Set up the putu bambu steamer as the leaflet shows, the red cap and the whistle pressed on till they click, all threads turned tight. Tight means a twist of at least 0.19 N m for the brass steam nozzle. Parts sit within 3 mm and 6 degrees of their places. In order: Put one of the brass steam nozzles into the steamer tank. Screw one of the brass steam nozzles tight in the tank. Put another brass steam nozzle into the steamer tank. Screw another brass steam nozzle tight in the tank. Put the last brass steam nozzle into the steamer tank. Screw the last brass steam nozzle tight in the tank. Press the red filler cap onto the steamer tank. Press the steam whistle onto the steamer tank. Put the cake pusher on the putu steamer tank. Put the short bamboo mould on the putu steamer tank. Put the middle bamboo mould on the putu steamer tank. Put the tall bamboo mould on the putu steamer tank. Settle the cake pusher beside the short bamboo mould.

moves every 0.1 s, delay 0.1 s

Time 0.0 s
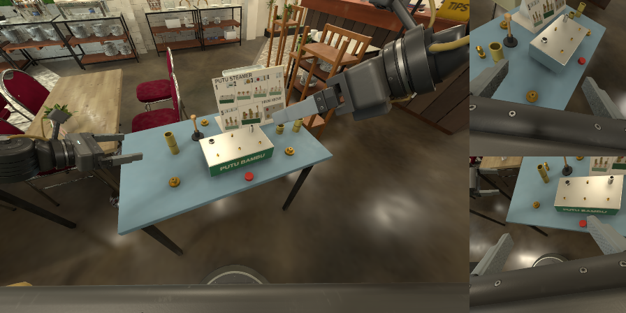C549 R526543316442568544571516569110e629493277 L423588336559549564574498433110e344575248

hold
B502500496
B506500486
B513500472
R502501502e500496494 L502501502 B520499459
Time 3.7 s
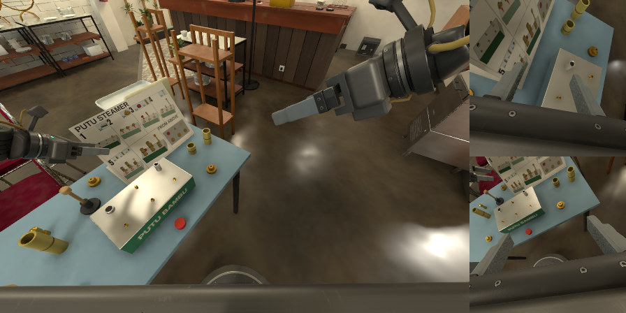C549 R526544316442568544571516569110e629493277 L384601344535575556592485463070e342564249

L446519510486487504500e504500522
L447519509485487504500e505496525
L450520508485487504500e506495529
L454522507485487504500e507493529
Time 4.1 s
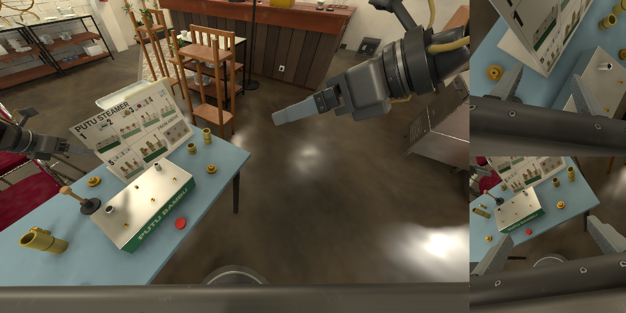C549 R526544316442568544571516569110e629493277 L361610347521588543598483485070e343564258

L459528506485486504500e507490529
L464531506485486504500e509490530
L469535504485486505500e511493531
L474537503485487505500e514497534
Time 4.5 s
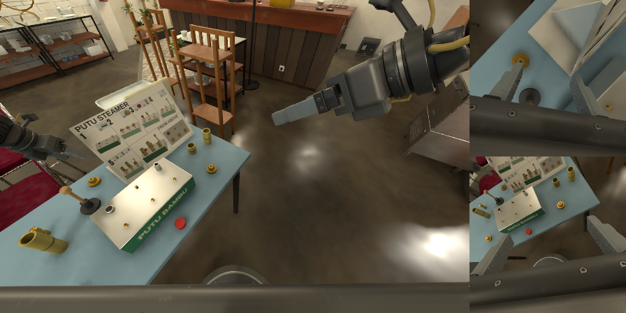C549 R526544316442568544571516569110e629494277 L347623349511595528599487507070e347560269

L480542501485487505500e516501534
L485545500485487504500e519503537
L491549499485487504500e523506539
L495550499486488504500e527508540
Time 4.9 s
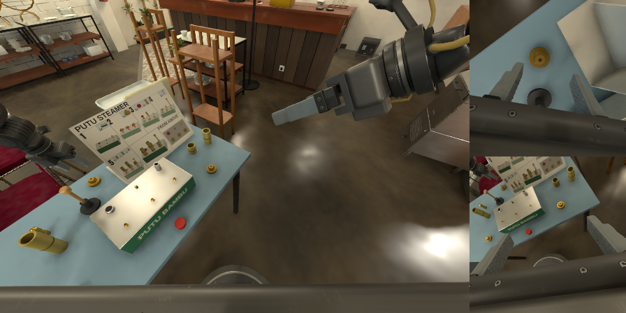C549 R526543316442568544571516569110e629493277 L342637348505599511597493523070e353561284

L498545499489490504500e525509534
L499535499493493504500e519510526
L500519500e510507513
L500508500499499501500e505502506
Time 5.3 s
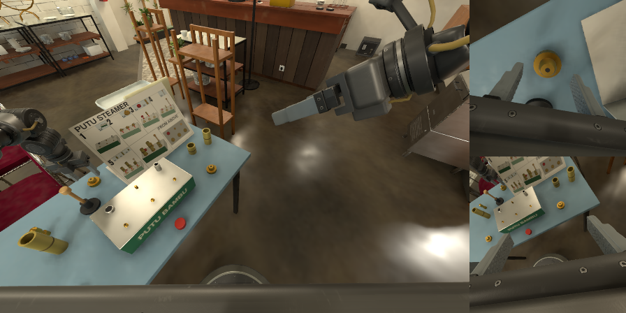C549 R526544316442568544571516569110e629494277 L341652348500600500594500534070e361565294

hold
hold
hold
L501506500500500500496
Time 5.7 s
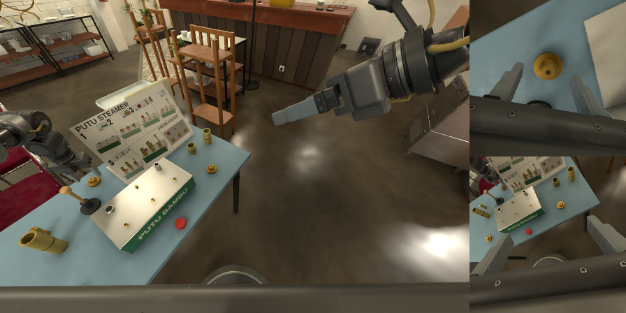C549 R526544316442568544571516569110e629493277 L341652348500600500594500534070e362564294

L501512499
L501515499
L500512500
L500507500
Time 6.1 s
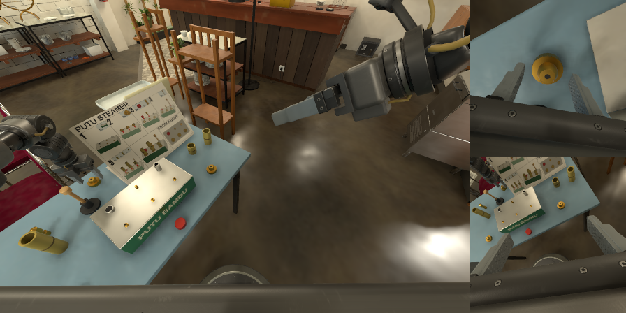C549 R526544316442568544571516569110e629493277 L341657348500600500594500534066e363567295

hold
hold
hold
L500500500500500500460
L500500500500500500460
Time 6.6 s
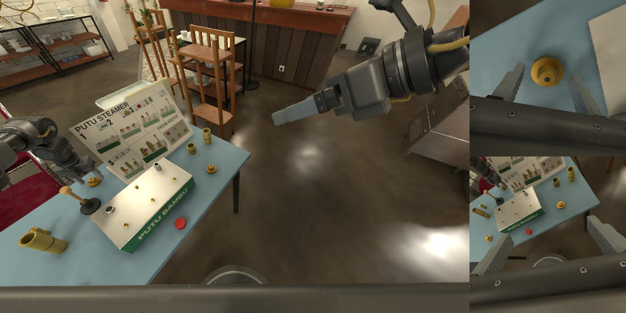C549 R526544316442568544571516569110e629493277 L341658348500600500594500534066e363567295

L500500500500500500460
L500500500500500500460
L500500500500500500460
L501500500500500500468
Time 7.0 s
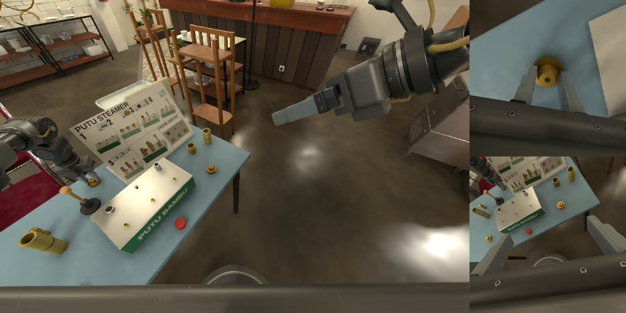C549 R526544316442568544571516569110e629493277 L341658348500600500594500534029e363567296

hold
hold
L500494500
L500482500
L500467500500501500500e491477494
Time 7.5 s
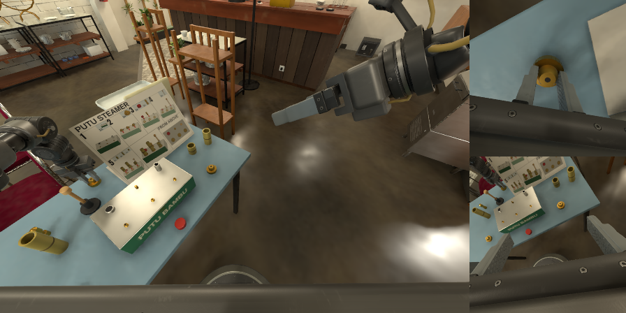C549 R526544316442568544571516569110e629493277 L341655348500600500594500534029e362566295

L500453500e490466494
L501444499e490458494
L501440498e494456492
L503441495500501500500e494456490
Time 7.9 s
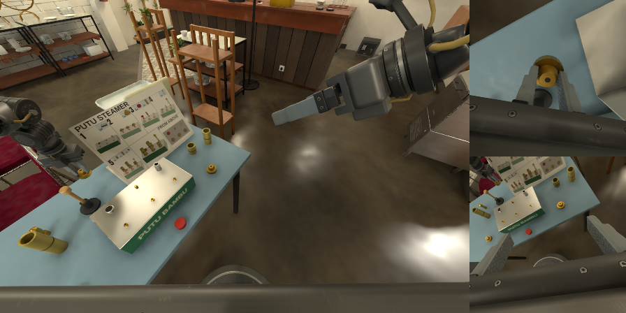C549 R526544316442568544571516569110e629493277 L341636348500600500594500533029e358551292

L507443489e492456485
L513449480e487461474
L520458469499501500500e483469464
L526472460e480481457
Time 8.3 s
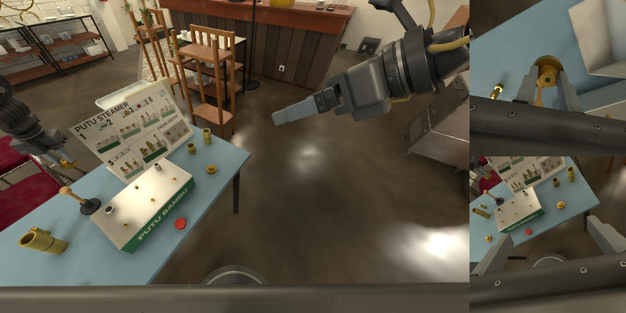C549 R526544316442568544571516569110e629493277 L346616341499600500595500532029e353536282

L530485454e481488457
L533496451499501499500e482495457
L534503452e485502462
L538508455e488505468
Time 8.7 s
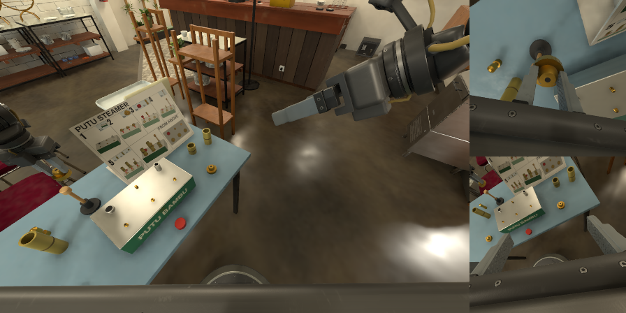C549 R526544316442568544571516569110e629493277 L358613323499600500595500531029e346534265

L541510460e492507478
L547510466500501499500e497505490
L552510474
L556510483
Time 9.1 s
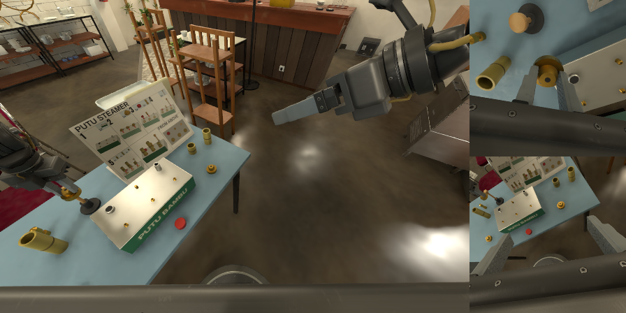C549 R526543316442568544571516569110e629493277 L375617310500600500595500530029e344535260

L558510492500501500500
L558509501e523480547
L559509508
L559509513499501499500
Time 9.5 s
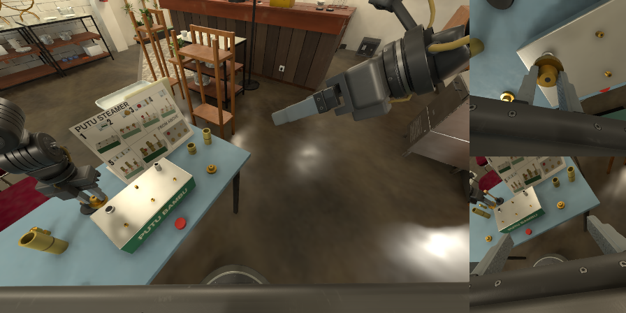C549 R526543316442568544571516569110e629493277 L397620308499600500596501529029e352529276

L560510515
L557511515500501499500
L554512514e544498551
L544514511e538505541
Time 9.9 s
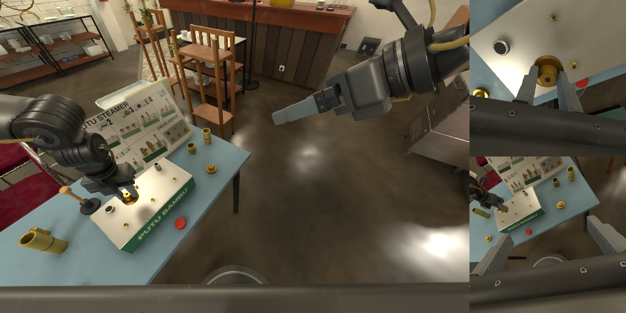C549 R526543316442568544571516569110e629493277 L418624314499600499596501528029e368526298

L529516507e523515527
L514515504500501499500e507519513
hold
hold
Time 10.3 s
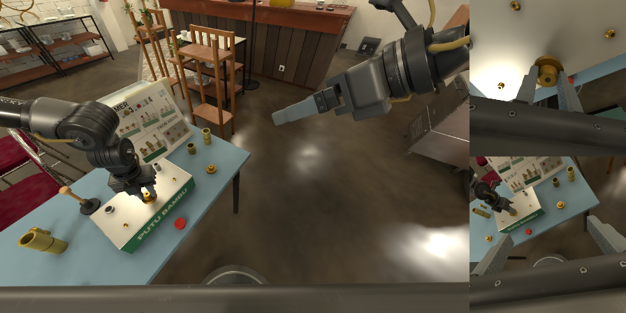C549 R526544316442568544571516569110e629493277 L426630316500600499596501527029e374531305

hold
hold
hold
hold
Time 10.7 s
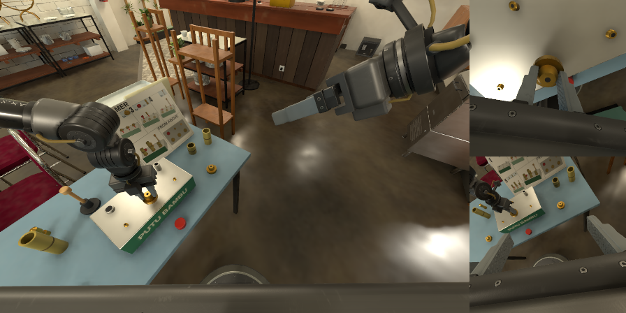C549 R526543316442568544571516569110e628493277 L426629316500600499596500527029e373531305

L500506499
L500511499501500500500
L500513499
L500510500500501500500
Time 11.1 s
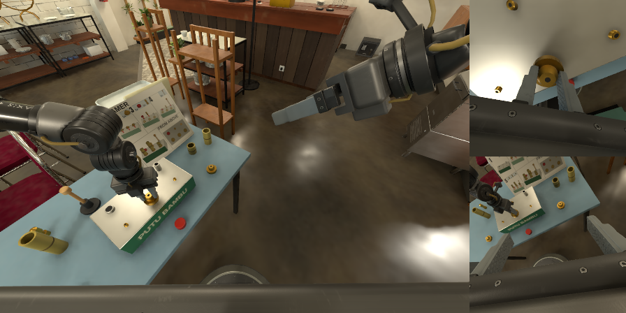C549 R526543316442568544571516569110e629493277 L426633316500600501596500527029e374534306

L500506499499508500500
L501502499500518500500
L501502499500536500500
L501502499500551500500e501500501
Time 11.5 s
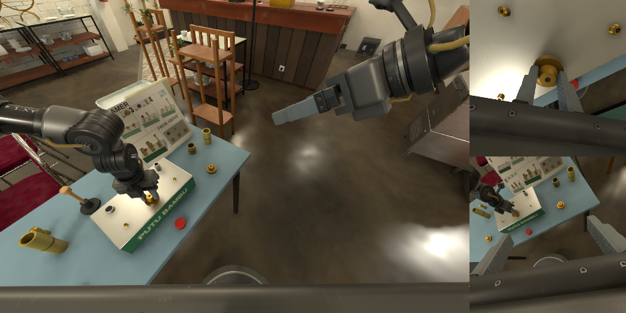C549 R526543316442568544571516569110e629493277 L426634316500600501600500505029e374535307

L501502499499560500500
L501502499499563500500
L500502499499563500500
L500502499500562500500e500500500
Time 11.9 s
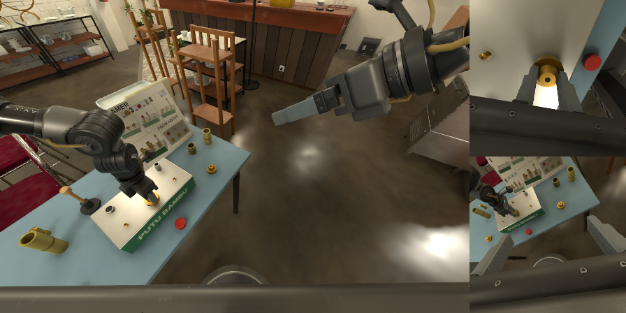C549 R526544316442568544571516569110e629493277 L426634316500600500572500431029e374535306

L500502499500562500500
L500502499500562500500
L500502499500563500500e500501500
L500502499500563500500
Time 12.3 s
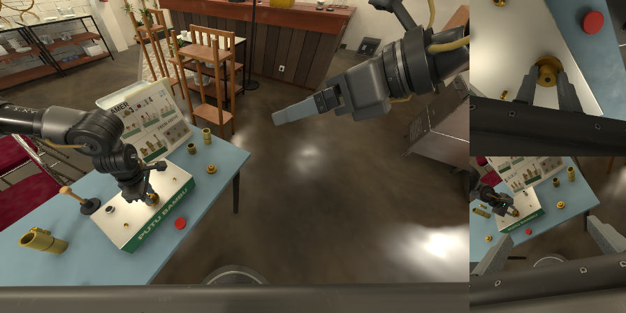C549 R526544316442568544571516569110e629493277 L426634316500600500498500400029e374535306

L500502499500563500500
L500501499500563500500e503501501
L500501499500563501500
L500501499500559501500
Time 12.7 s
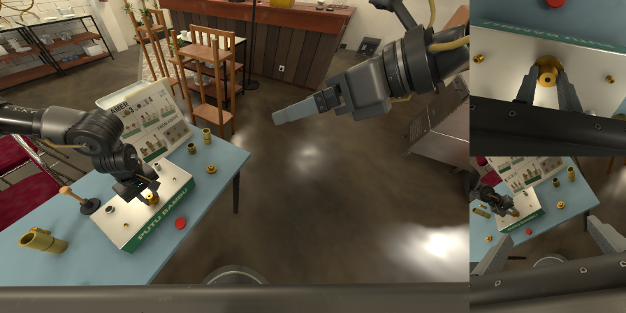C549 R526544316442568544571516569110e629493277 L426634316500600500425500434029e374535306

L500501500500540500500
hold
hold
hold
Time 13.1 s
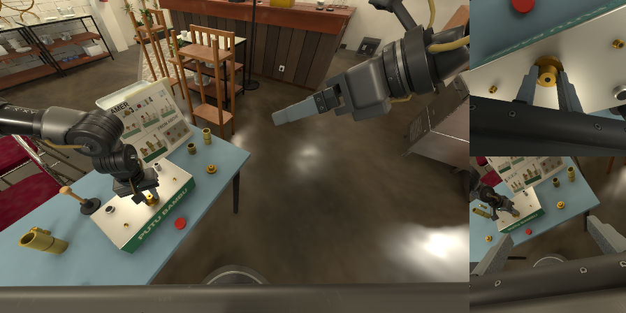C549 R526544316442568544571516569110e629493277 L426634316500600501407500464029e373535306

L500500500 B500500500
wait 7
L500500500500499500529
L500501499500492500500
L500501499499482500500
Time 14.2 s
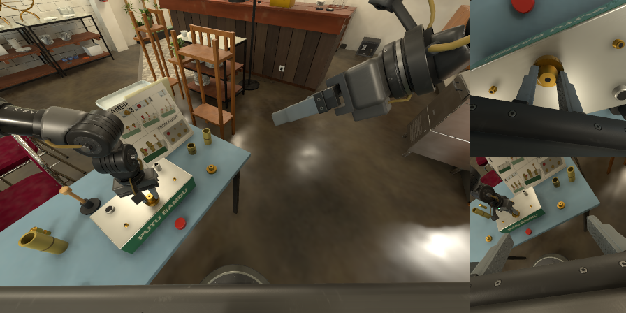C549 R526544316442568544571516569110e629493277 L426634316500600501407500463037e373535306

L500501499499465500500
L500501500500451500500
L501501500500442500500e501499501
L501500500500441500500
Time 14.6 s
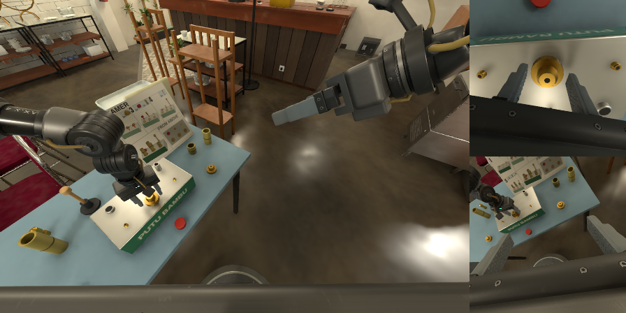C549 R526544316442568544571516569110e629493277 L426635316500600500437500423058e373536306

L500499500500440500500
L500500500500440500500
L500500499500440500500e500499500
L500500499500440500500
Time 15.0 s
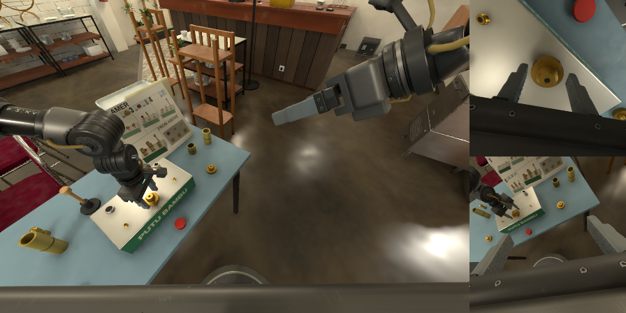C549 R526544316442568544571516569110e629493277 L426635316500600500522500402058e373536306

L500500500500440500500
L500500500500440500500e501499500
L500500500500440500500
L500500500500440500500
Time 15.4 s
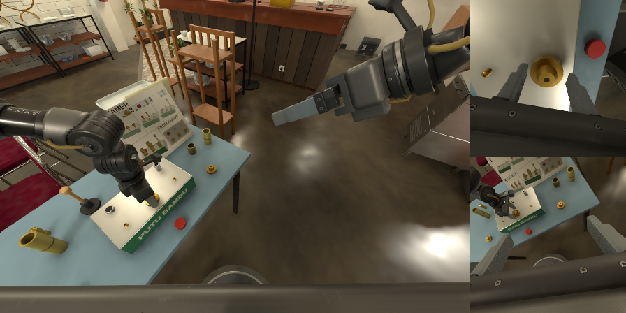C549 R526544316442568544571516569110e629493277 L426635316500600500585500448058e374536306

L500500500500440500500
L500500500500440500500e500499500
L500500500500440501500
L500500500500440501500
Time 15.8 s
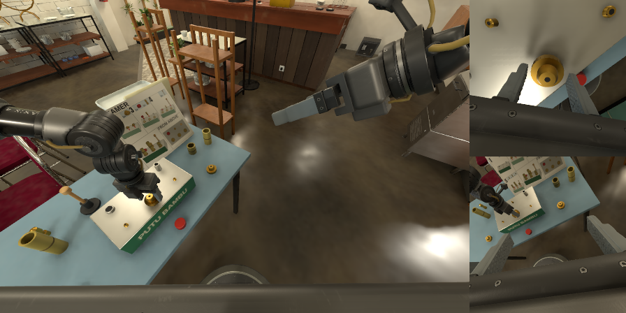C549 R526544316442568544571516569110e629493277 L426635316500600500599500516058e374536306

L500500500500440500500e500498500
L500500500500440500500
L500499500500440500500
L500499500500441500500
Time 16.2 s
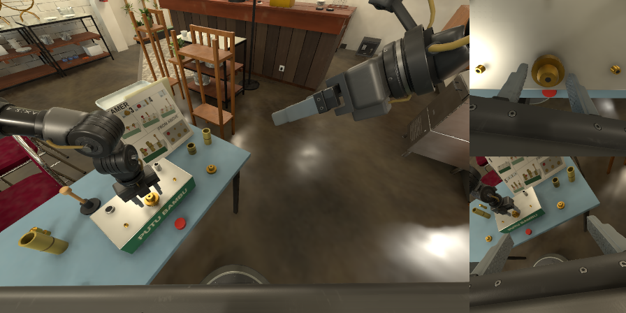C549 R526544316442568544571516569110e629493277 L426635316500600500549500587058e374536307

L500500500500440500500e501500500
L500500499500440500500
L500500500500440500500
L500500500500440500500
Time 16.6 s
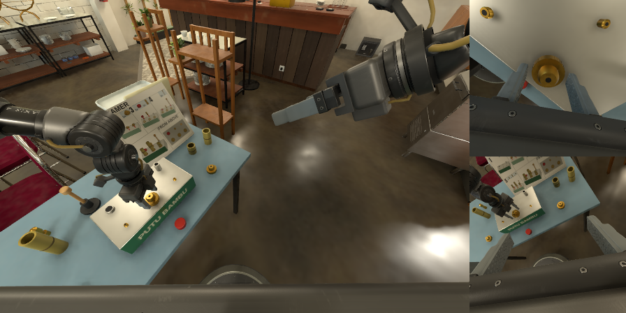C549 R526543316442568544571516569110e629493277 L426634316500600500481500598058e373536306

L500500500500440500500e502499501
L500500500500443500500
L500500500500457500500
L500501499500472500500
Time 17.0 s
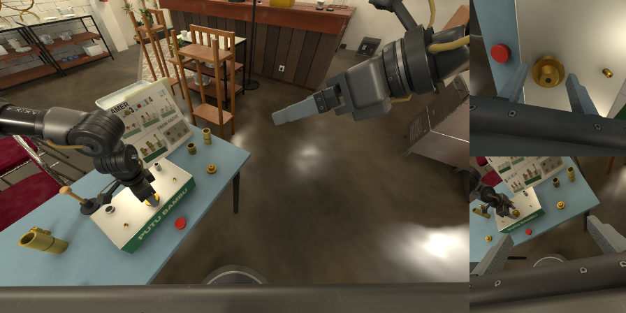C549 R526544316442568544571516569110e629493277 L426635316500600500414500552058e373536306

L500505499500486500500
L500509500500496500460
L500508500500507500460
L500504500500519500460
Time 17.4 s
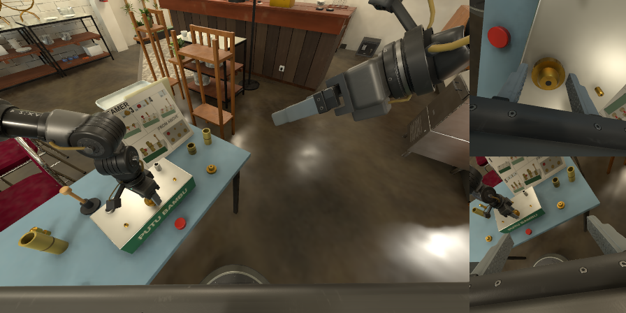C549 R526544316442568544571516569110e629493277 L426637316500600500409500542050e374538307

L501502500500536500490e501499501
L501502500500551500490
L501501500500560500490
L501501499499562500500e501500501
